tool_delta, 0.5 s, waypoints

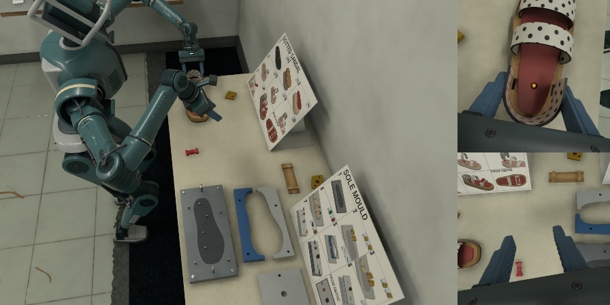R -25 918 854, 54 82 20, 36 -1 -93, 48. L -129 1174 1298, 10 82 -56, -99 1 -15, 64. Base. Camera 1251, 2 80 60, 100 -2 0

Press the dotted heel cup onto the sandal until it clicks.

R500500500 L493504509501500498490 B500500500
